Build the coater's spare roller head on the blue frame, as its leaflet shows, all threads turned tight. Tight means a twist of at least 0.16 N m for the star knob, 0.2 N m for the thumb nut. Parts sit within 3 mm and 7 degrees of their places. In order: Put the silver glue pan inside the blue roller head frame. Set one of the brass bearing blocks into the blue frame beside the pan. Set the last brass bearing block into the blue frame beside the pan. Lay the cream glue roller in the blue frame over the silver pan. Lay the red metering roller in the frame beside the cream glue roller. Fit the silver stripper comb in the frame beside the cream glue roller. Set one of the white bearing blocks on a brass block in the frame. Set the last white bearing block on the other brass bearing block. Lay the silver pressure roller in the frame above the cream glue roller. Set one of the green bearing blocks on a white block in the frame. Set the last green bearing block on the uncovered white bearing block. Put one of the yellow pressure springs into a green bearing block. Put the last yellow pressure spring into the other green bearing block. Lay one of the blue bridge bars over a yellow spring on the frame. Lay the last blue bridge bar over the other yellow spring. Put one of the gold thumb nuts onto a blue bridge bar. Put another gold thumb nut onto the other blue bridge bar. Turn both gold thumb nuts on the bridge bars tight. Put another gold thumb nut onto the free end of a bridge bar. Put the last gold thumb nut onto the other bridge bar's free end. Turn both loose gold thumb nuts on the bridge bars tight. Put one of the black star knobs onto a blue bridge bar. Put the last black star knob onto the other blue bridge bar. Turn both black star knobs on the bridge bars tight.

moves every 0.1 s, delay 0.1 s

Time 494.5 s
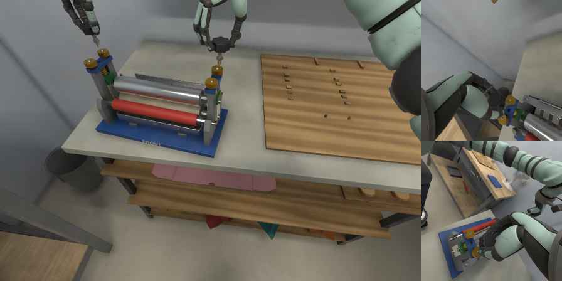C551 R501544341500600501402501482027t513518604i518558606m504558605e564534297 L434545360501600501576500435028t513483604i518442605m504443605e409517285 E500534

hold
Rt502514497
hold
L497498497500500500500
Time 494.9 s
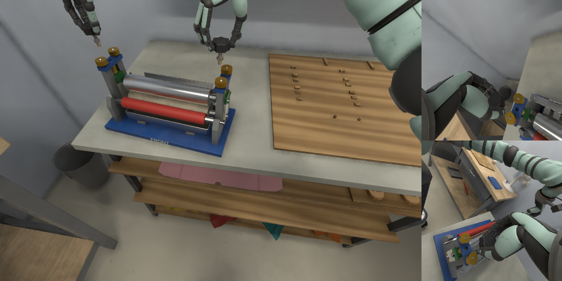C551 R501545341500600500402500482027t513518604i518558606m504558605e562534296 L433544360500600501576501435028t513483604i518442605m504443605e407517284 E500534

L497498497
hold
hold
hold
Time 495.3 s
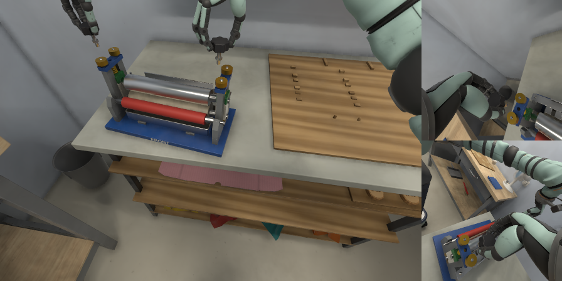C551 R500544341500600501402500482027t513518604i518558606m504558605e562534296 L433544360500600501576500435028t513483604i518442605m504443605e407517285 E500534

hold
R504505497500499500500 L504504498
R507511496 L508511498500501500500
R507513496500499500500 L509513499
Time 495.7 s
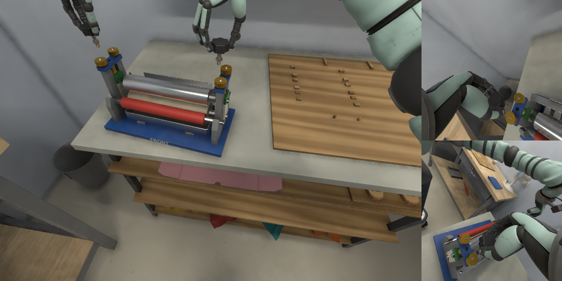C551 R501546341500600500402500481027t513518604i518558606m504558605e563535296 L433545360500600501576501435028t513483604i518442605m504443605e407518285 E500534

R506512496499498500500 L507512499500501500500
R503507497 L503507498
hold
L500498498
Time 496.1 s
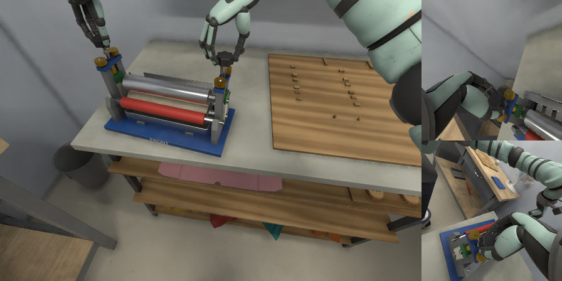C551 R503551340500600500402500479027t513518604i518558606m504558605e566538296 L436551360500600500575501434028t513483604i518442605m504443605e407520285 E500534

hold
hold
hold
hold
R500499499
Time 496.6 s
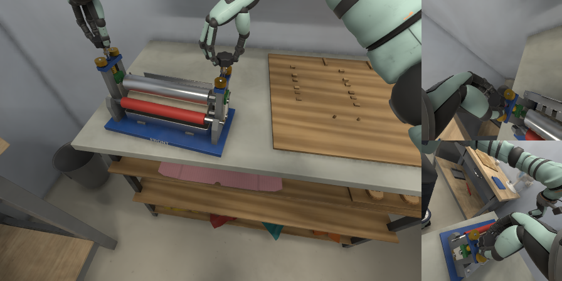C551 R503551340500600500402500479027t513518604i518558606m504558605e566539296 L436551360500600500575500434028t513483604i518442605m504443605e407520286 E500534

hold
hold
R500501497500501499500 L500499499497501500500
R499503497500501497500 L499501500495501500500
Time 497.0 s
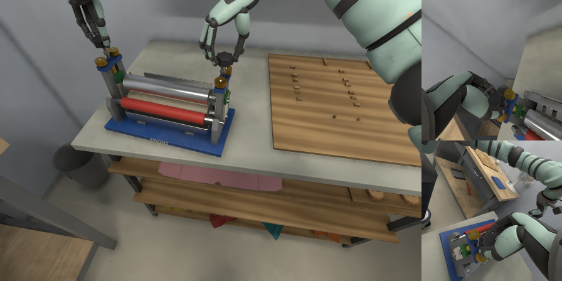C551 R503551340500600500402500479027t513518604i518558606m504558605e566539297 L436551360500600500575500434028t513483604i518442605m504443605e407520286 E500534

R500505498 L499504500
R500505498 L500506499
R501503498 L501503498
hold
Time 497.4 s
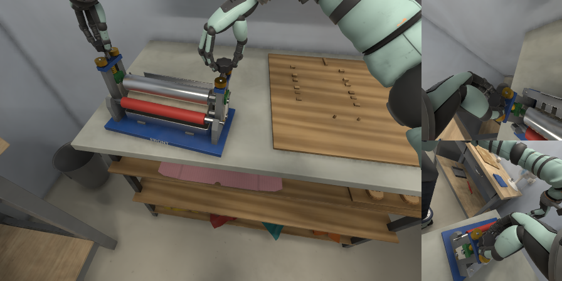C551 R503554339503600499402503480027t514518604i518558606m504558605e566540297 L436554360500600496574497433028t513483604i518442605m504443605e408521287 E500534

Rt500514497
Lm500502500
Lt501490499
hold
L500498498
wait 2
R500499499501506500500 L500497498500506501500t501490498m500503499
R500499499501513500500 L500498498500513501500
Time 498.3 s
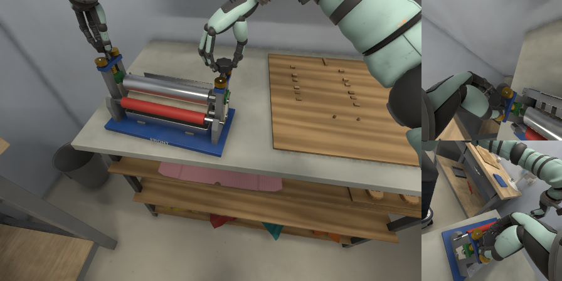C551 R503554339503600500402503481027t514518604i518558606m504558605e566540297 L436554360500600496573498432028t513482605i518442605m504443605e407521287 E500534

R500499499500523500500 L500498498500523500500
R500499500500533500500 L500498498500533499500t499488497i500509498
R500499500500541500500 L501498498500543499500t499487497i500510498m500503499
R500499499500545500500 L501498498500550500500i500511498m500504499
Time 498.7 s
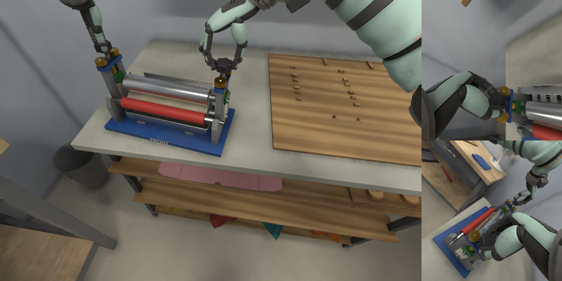C551 R502554340503600499402503522027t513518604i518558606m504558605e573540295 L435554360498600496540497408027t515482604i518441605m503443605e400525284 E500534

R500499499500546501500 L500498497500553500500
R500499500500547501500 L500498497500554500500t498488497i499512497
R500499499500547500500 L500498497500554499500
R500499499500547500500 L499498497500554499500
